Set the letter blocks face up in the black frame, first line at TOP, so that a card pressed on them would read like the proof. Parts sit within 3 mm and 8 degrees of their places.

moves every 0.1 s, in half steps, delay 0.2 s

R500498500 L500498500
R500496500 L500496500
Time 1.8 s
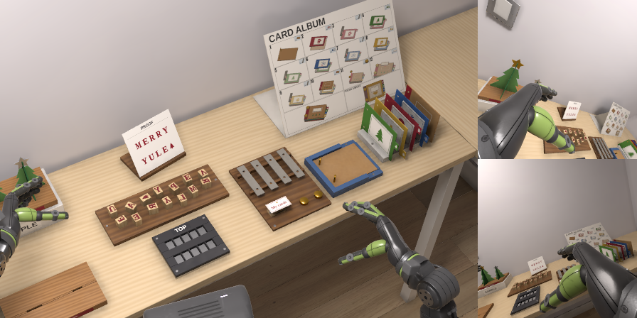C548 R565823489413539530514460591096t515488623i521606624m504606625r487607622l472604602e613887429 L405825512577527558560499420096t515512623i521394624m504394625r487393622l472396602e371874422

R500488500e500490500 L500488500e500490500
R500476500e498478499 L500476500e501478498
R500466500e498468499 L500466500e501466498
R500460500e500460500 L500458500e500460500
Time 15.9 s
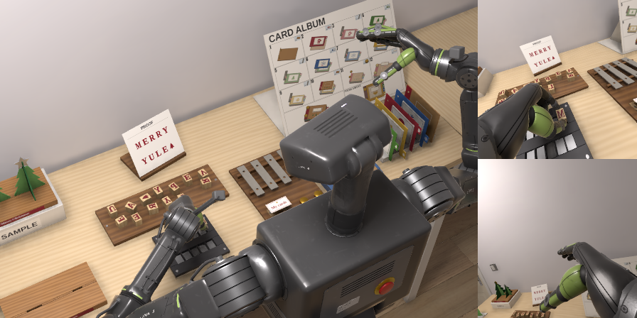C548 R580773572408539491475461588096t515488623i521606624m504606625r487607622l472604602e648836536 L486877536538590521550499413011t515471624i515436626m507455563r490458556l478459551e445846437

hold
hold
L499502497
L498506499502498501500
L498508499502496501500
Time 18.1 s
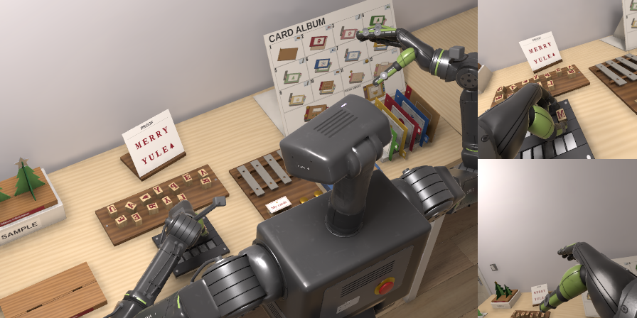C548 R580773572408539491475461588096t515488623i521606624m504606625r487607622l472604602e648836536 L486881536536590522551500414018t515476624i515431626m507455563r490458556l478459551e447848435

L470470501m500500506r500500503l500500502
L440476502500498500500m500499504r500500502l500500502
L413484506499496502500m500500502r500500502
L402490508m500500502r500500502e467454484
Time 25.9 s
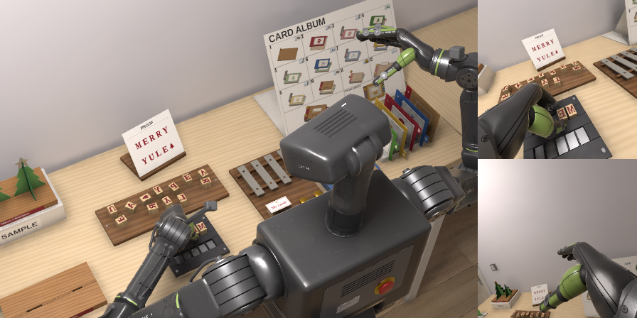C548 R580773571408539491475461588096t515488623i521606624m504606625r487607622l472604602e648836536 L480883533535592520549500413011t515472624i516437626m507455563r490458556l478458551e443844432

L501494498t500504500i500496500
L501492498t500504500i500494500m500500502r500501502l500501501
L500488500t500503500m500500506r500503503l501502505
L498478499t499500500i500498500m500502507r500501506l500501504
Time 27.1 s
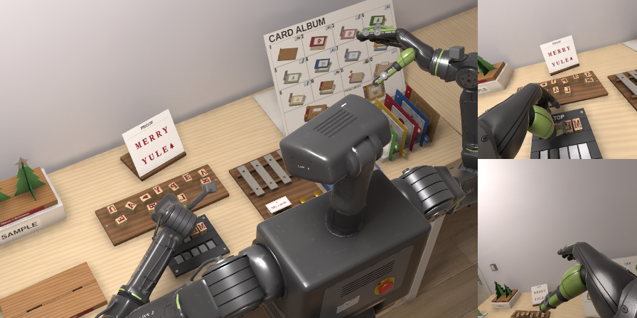C548 R580773571408539491475461588096t515488623i521606624m504606625r487607622l472604602e648836536 L476873537530591528568500427017t515476624i516430626m506457573r490460564l479461559e445846437

L471500521500444500500
L470500523500444500500
L471498524500444500500
L472498522500444500500e539508566
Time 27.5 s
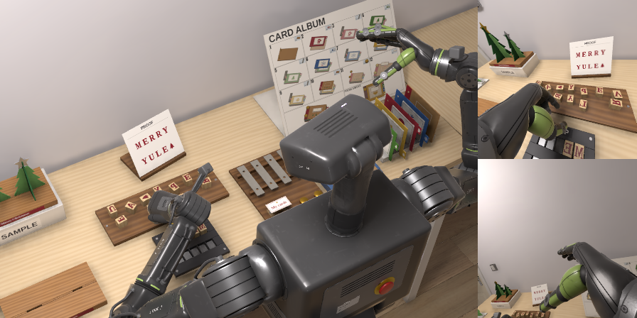C548 R580773572408539491475461588096t515488623i521606624m504606625r487607622l472604602e648836536 L469873542516591538593499462017t515476624i515430626m506457574r490460566l479461559e453853448

L472500522500444500500e537502567
L471502524500444500500e541498567
L472506522500446500500e542494563
L481510516500460500500
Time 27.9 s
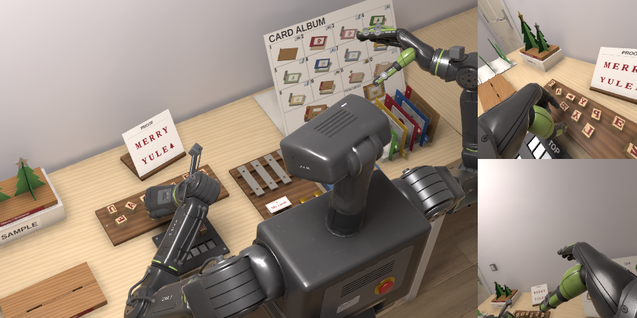C548 R580773572408539491475461588096t515488623i521606624m504606625r487607622l472604602e648836536 L462873548499591541600499504017t515476624i515431626m506457574r490460566l479461559e462855462

L489512509499476502500
L493506503499490502500
L497500498500496500500
hold
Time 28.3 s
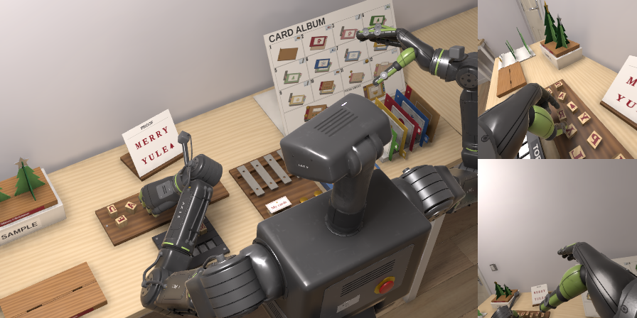C548 R580773572408539491475461588096t515488623i521606624m504606625r487607622l472604602e648836536 L457875552487592538594499534017t515476624i515431626m506457574r490460566l479461559e469854472

hold
L495504497500506500500
L492508494501510503500
L490510493
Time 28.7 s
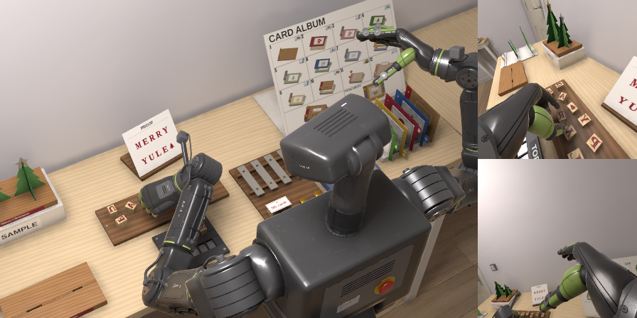C548 R580773571408539491475461588096t515488623i521606624m504606625r487607622l472604602e648836536 L457876552486592538593499536017t515476624i515431626m506457574r490460566l479461559e469854472

L493512495500502500500
L495514497
L498514496
L499514497
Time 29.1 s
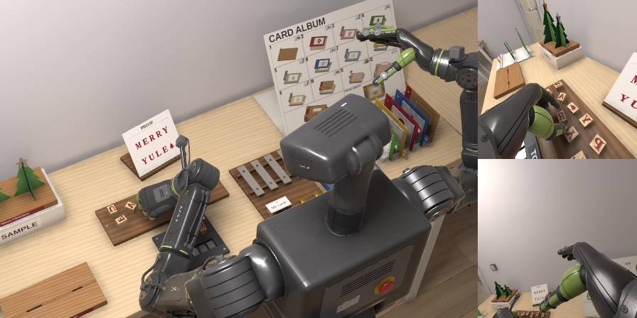C548 R580773571408539491475461588096t515488623i521606624m504606625r487607622l472604602e648836536 L455878551487591538595500532017t515476624i515431626m506457574r490460566l479461559e468855469

L499512497t500495500i501507500
L499506497
Lt500495500i501507499
Lt500499500i500504499
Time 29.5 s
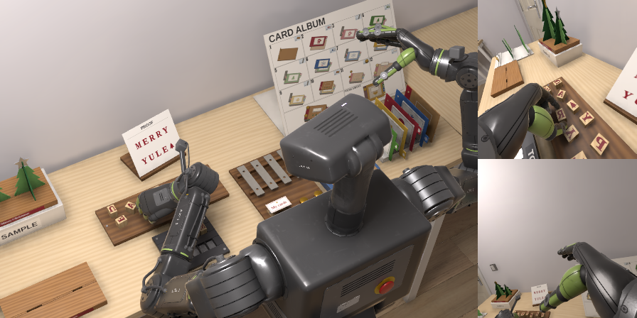C548 R580773572408539491475461588096t515488623i521606624m504606625r487607622l472604602e648836536 L455882551487592538595500532015t515475624i515432626m506457574r490460566l479461559e469856468

Lt500494499i500508498m500500499r500500499
Lt501489497i501511497m500500497r500500497l500500498
Lt501486496i502513496l501500497
L501490498m500500497r500500497
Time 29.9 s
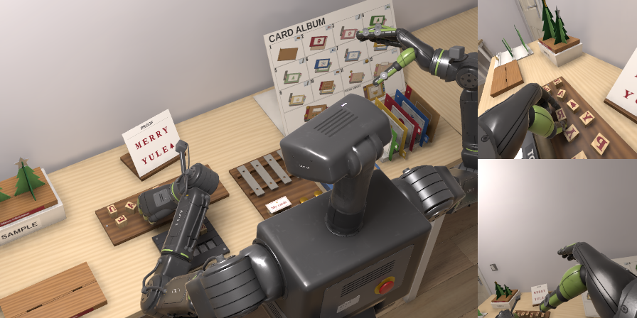C548 R580773572408539491475461588096t515488623i521606624m504606625r487607622l472604602e648836536 L455882551487592538595500532011t515473625i515436626m506457574r490460566l479461559e469856468

L499480497i502514496m500500497r500500497l501499497
L498468499m500500497r500500497
L499462497500502500500m500500497r500500497l500500498
L505468493500510500500m500500497r500500497l500500498
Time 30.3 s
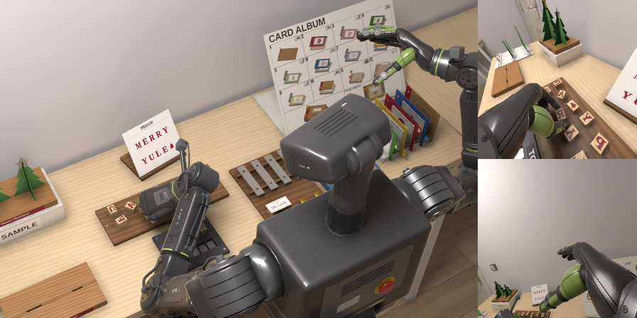C548 R580773572408539491475461588096t515488623i521606624m504606625r487607622l472604602e648836536 L455880551487592538595500532010t515472624i515437626m506457570r490460562l480461556e469856469

L509478487500520500500e476496481
L517486475500538500500m500500497r500499498l500499498e463500455
L523492467500554500500e456502433
L527496465500562500500e454498422
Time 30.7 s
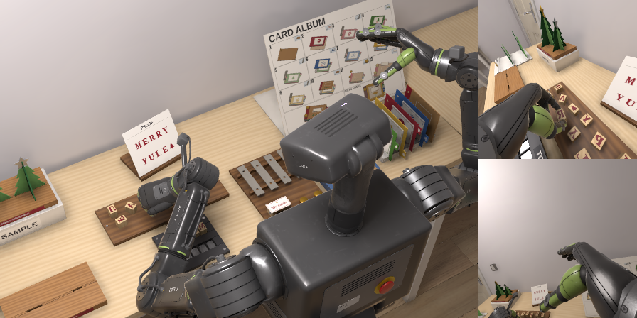C548 R580773572408539491475461588096t515488623i521606624m504606625r487607622l472604602e648836536 L457874550490592539597500524010t515472624i515437626m506457566r491460558l479460553e465854468

L528496466501564498500m500499498r499499499l500499499e454490422
L530498467501564498500e451482423
L530498467501562498500e452474428
L530498467501564498500m500499500r500498499l500499500e454466429
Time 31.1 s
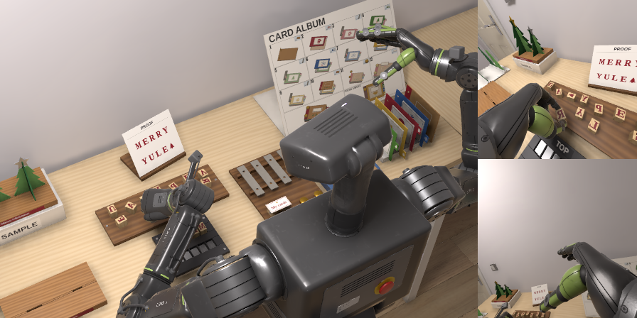C548 R580773571408539491475460588096t515488623i521606624m504606625r487607622l472604602e648836536 L463873543508592539598500480010t515472624i515437626m507456564r490459557l479459552e456854452

L529498469501564498500e455460435
L529500469500564500500e458454444
L528506471500560500500e464454453
L520510478501544498500
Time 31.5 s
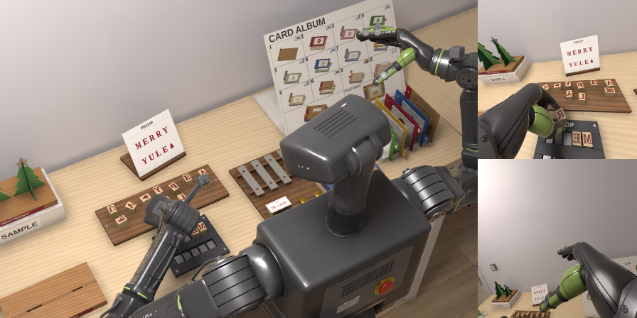C548 R580773572408539491475461588096t515488623i521606624m504606625r487607622l472604602e648836536 L471873536526591531577500436011t515472624i515437626m507455563r490457556l478458551e446847437

L512514486501526498500
L505518493501512498500
L501520498
L500520500
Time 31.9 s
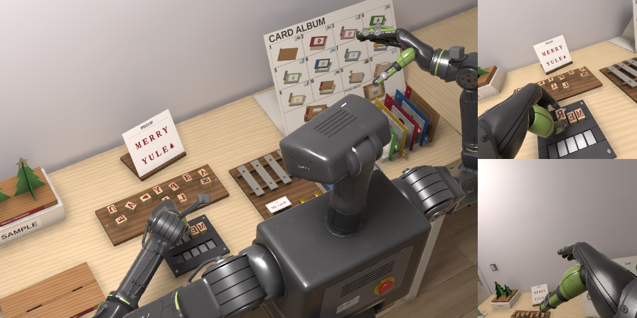C548 R580773571408539491475461588096t515488623i521606624m504606625r487607622l472604602e648836536 L476875531535591521551500414011t515472624i515437626m507455563r490457556l478458551e441840429

L498516499500500500500
hold
hold
hold
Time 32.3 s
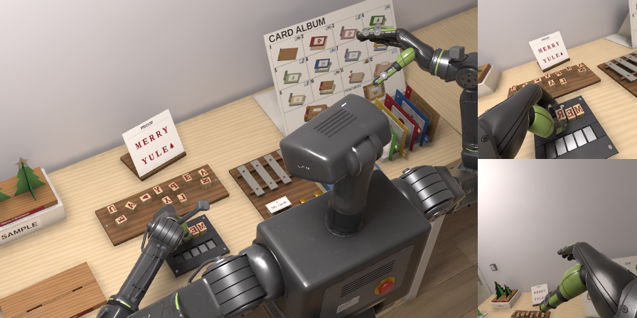C548 R580773571408539491475461588096t515488623i521606624m504606625r487607622l472604602e648836536 L476879531536591521550500413011t515472624i515437626m507455563r490457556l478458551e441841428

L500500500500502500500
L500504500500506500500
L500506500500506500500
L498508499
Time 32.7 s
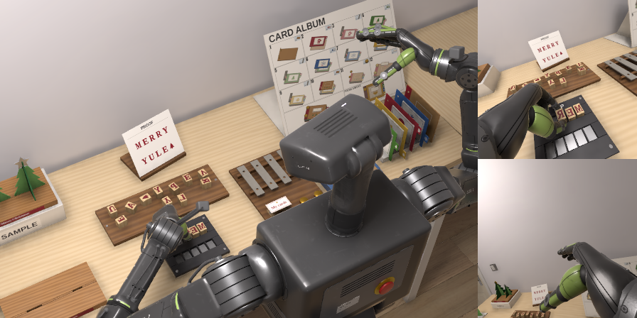C548 R580773571408539491475461588096t515488623i521606624m504606625r487607622l472604602e648836536 L476880531536591520549500413011t515472624i515437626m507455563r490457556l478458551e441841428

L498510499
L501510498
L501508498
hold
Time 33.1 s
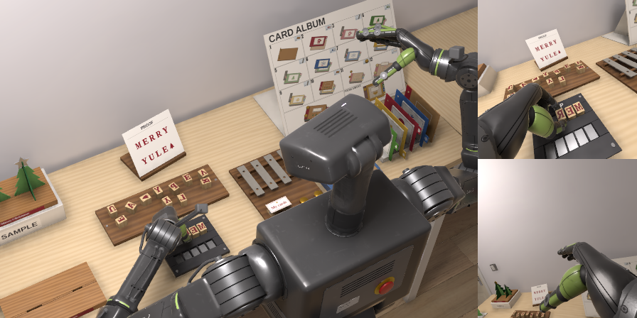C548 R580773571408539491475461588096t515488623i521606624m504606625r487607622l472604602e648836536 L476882531536591519547500412011t515472624i515437626m507455563r490457556l478458551e441841428

hold
L499498497t500490497i502510497
L499496497t500497499i501503499
Lt500501500i500499500
L498494499t500503500i499497500
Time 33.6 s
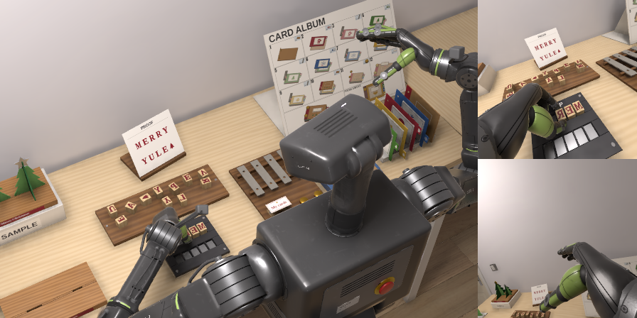C548 R580773571408539491475461588096t515488623i521606624m504606625r487607622l472604602e648836536 L476883531536591519547500412011t515472624i515437626m507455563r490457556l478458551e442841428

L498492499t500505500i499496500
L499488497
L501478498t500501500i500496500m500501503r500502502l500501502
L500470500500502500500t500499500r500501504
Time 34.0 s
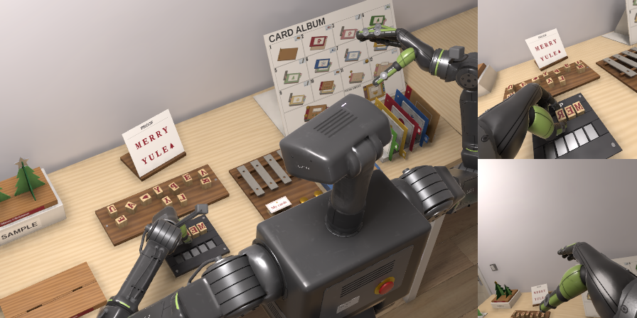C548 R580773571408539491475461588096t515488623i521606624m504606625r487607622l472604602e648836536 L476882531536591519547500412016t515475624i515434626m507455563r490457556l478458551e441841428

L501466506502508501500m500501507r500503505l501502505
L504468515501518503500i500500499m500500506r500501506l500501504
L507476532498534506500l500500503
L510484546496548509500i500501500r500499503l500500502
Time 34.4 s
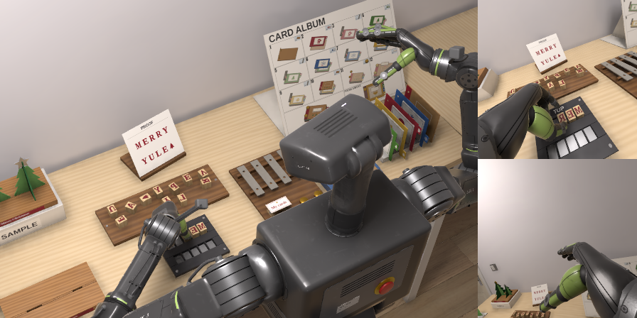C548 R580773571408539491475461588096t515488623i521606624m504606625r487607622l472604602e648836536 L476877532536591519545501411018t515476624i515430626m507456567r490459560l478459554e440839429

L512490550496554509500m500500502r500500502
L512494550499556509500r500500502l500500501
L512496550502556508500m500500502l500500501
L513496548503556509500m499500502
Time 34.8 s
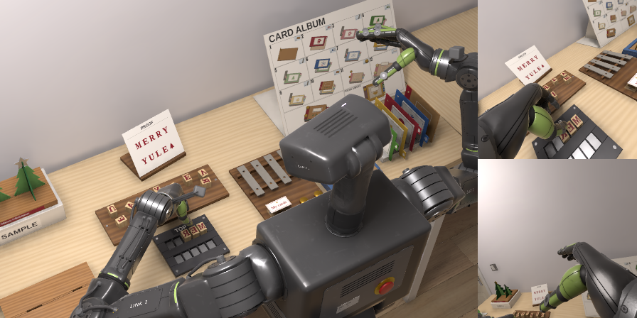C548 R580773572408539491475461588096t515488623i521606624m504606625r487607622l472604602e648836536 L478873540535594504513500401018t515476624i515430626m507456571r490459564l478460558e437835442

L514496546503556509500
L514498546505556511500m500500501l501501501
L513498548506556509500
L513496548506556509500
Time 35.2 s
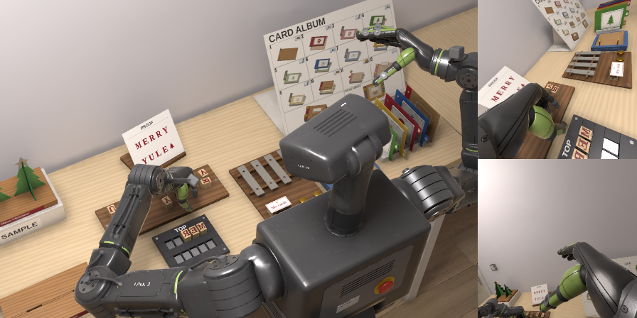C548 R580773572408539491475461588096t515488623i521606624m504606625r487607622l472604602e648836536 L481873551527596492471500404018t515476624i515431626m506456574r490459566l478460558e440832459

L514496546509556508500
L514498544509554508500
L511502544510554507500
L511504544508552506500
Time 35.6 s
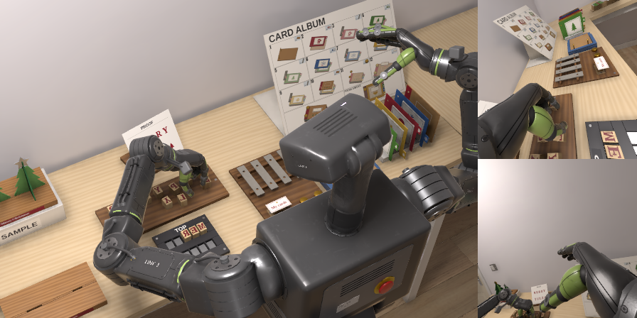C548 R580773572408539491475461588096t515488623i521606624m504606625r487607622l472604602e648836536 L483873562516598487434501425018t515476624i515431626m507456574r490459566l479461559e448829478

L510508531507540505500
L506512516505526503500
L499508504
L498500499502502501500
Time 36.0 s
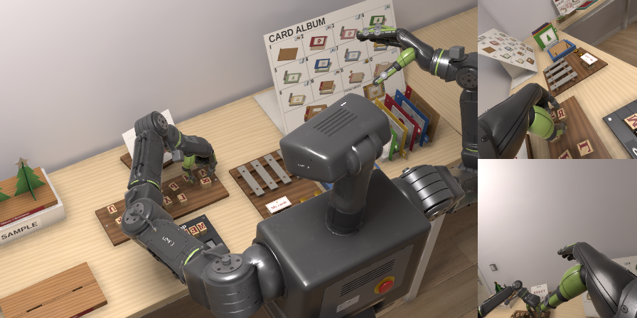C548 R580773572408539491475461588096t515488623i521606624m504606625r487607622l472604602e648836536 L486874572508599488411501454018t515476624i515431626m507456574r490459566l479461559e461823495

hold
hold
L503502502502498501500
L510506507
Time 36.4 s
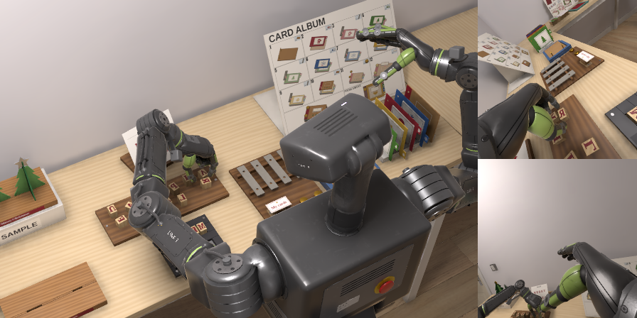C548 R580773571408539491475461588096t515488623i521606624m504606625r487607622l472604602e648836536 L486876573506599489409501459018t515476624i515431626m507456574r490459566l479461559e463822497

L511510505
L506510502502500501500
L503512499
L499514497
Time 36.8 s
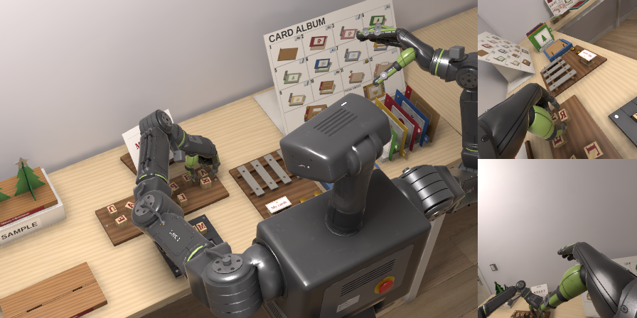C548 R580773572408539491475461588096t515488623i521606624m504606625r487607622l472604602e648836536 L487877574506599489409501458018t515476624i515431626m507456574r490459566l479461559e465822498

L499514497
L499512497t500495500i500506500
hold
Li500506500
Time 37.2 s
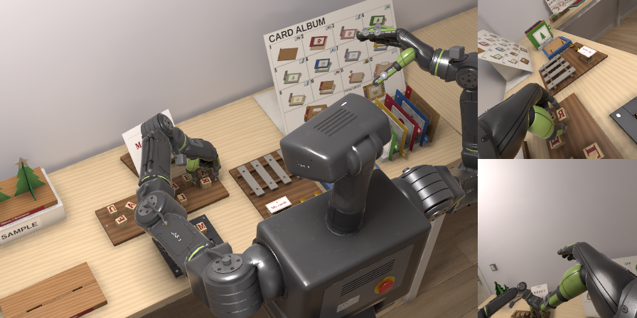C548 R580773572408539491475461588096t515488623i521606624m504606625r487607622l472604602e648836536 L488881574505599489409500458018t515476624i515431626m507456574r490459566l479461559e467823499

Lt500501500i500502499
Lt500496499i501506498
Lt501490498i502510497m500500497r500500497l500500498
Lt501486497i502512497
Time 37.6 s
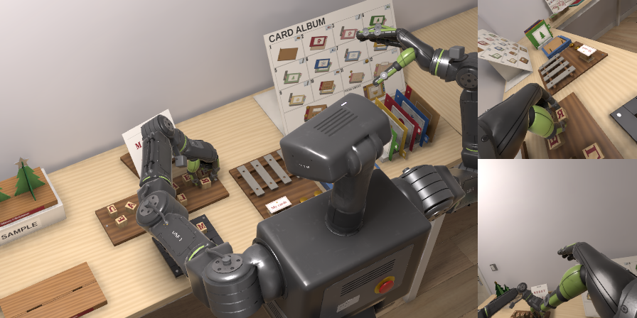C548 R580773572408539491475461588096t515488623i521606624m504606625r487607622l472604602e648836536 L488882574505599490409500458012t515473625i515435626m507456574r490459566l479461559e467824499

L499490497m500500497r500500497l501500497
L499480497m500500497r500500497
L499466497m500500497r500500497l501499498
L499460494500498500500m500500497r500500497l500500498
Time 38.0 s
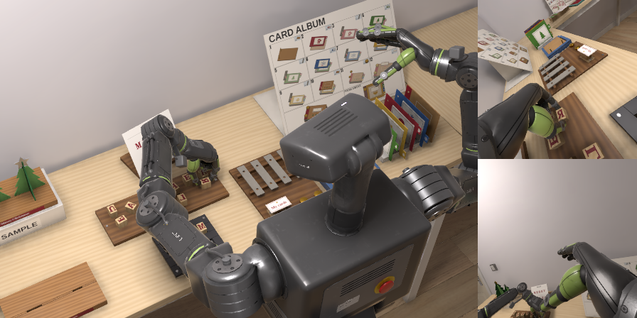C548 R580773572408539491475461588096t515488623i521606624m504606625r487607622l472604602e648836536 L488881574505599489409500458010t515472624i516437625m507456571r490460563l479461557e467823499

L495468489500492500500
L492478480500482500500m500500497r500500497l500500498
L485488465500466500500e437522439
L481492450500452500500e426528417
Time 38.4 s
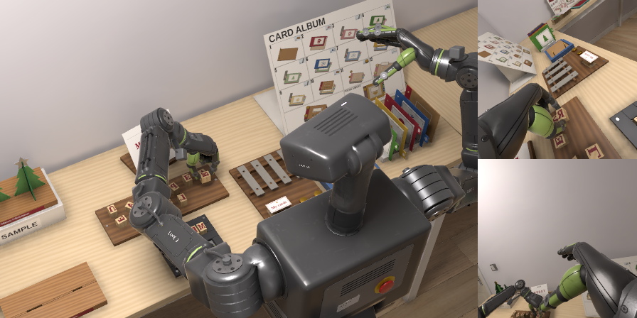C548 R580773572408539491475461588096t515488623i521606624m504606625r487607622l472604602e648836536 L488874574505599490410500456010t515472624i516437625m507456568r490460560l479461554e463823497

L481494443501446498500m500500497r499499498l500499498e430526408
L482496441501446498500
L483498444498444499500
L483498444499442497500t502488497m500499499r500498499l500499499
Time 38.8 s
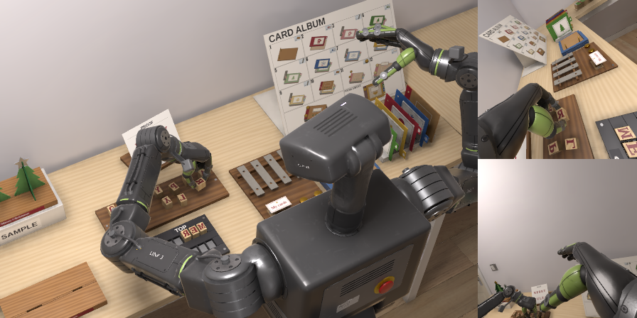C548 R580773571408539491475461588096t515488623i521606624m504606625r487607622l472604602e648836536 L484873565508599492429500429010t515472624i516437625m507456565r490459558l479460552e448828479

L483498444501444498500
L481498443500444500500
L480498445498444499500
L480500445498444499500
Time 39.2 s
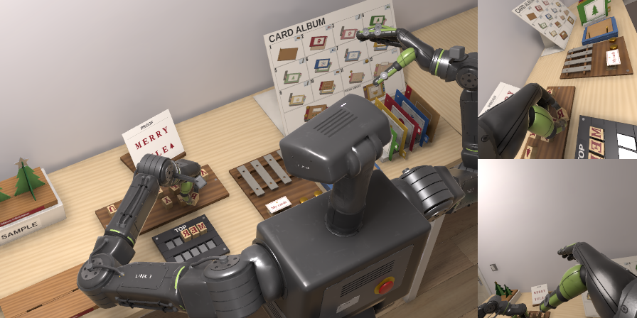C548 R580773572408539491475461588096t515488623i521606624m504606625r487607622l472604602e648836536 L480873553511599497465501406011t515472624i516437625m507455562r490458556l478459551e439831461

L481500443498442499500
L481498443500442500500
L480502445500444500500
L480506447500446500500
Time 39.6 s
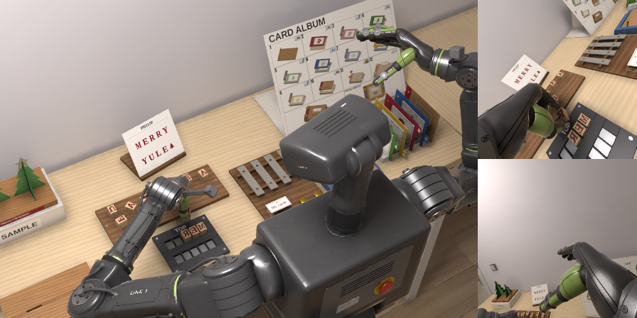C548 R580773571408539491475461588096t515488623i521606624m504606625r487607622l472604602e648836536 L476873541512599501508500400011t516472624i516437625m507455562r490457556l478459551e437833448

L486510456500456500500
L492514473500474500500
L495520487498488499500
L499522494
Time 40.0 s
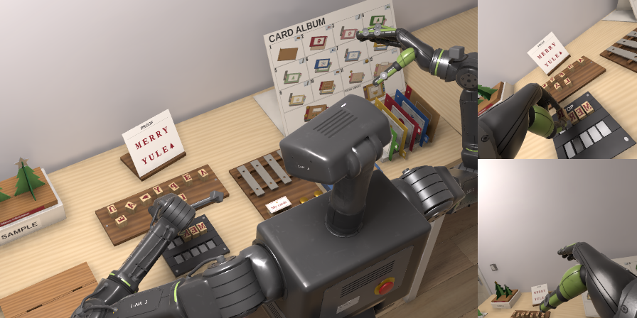C548 R580773571408539491475461588096t515488623i521606624m504606625r487607622l472604602e648836536 L472874530511599507545501411011t516472624i516437625m507455562r490457556l478459551e438836439

L500518500
L500516500
hold
hold
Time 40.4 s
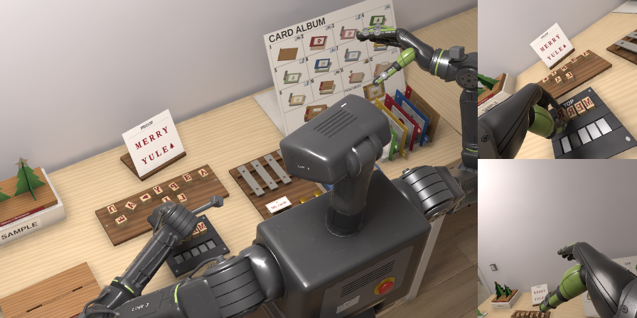C548 R580773572408539491475461588096t515488623i521606624m504606625r487607622l472604602e648836536 L472878529511599507550500413011t516472624i516437625m507455562r490457556l478459551e439838438

L499498497
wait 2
L498500499500498500500
L497504498500496500500
L498506499
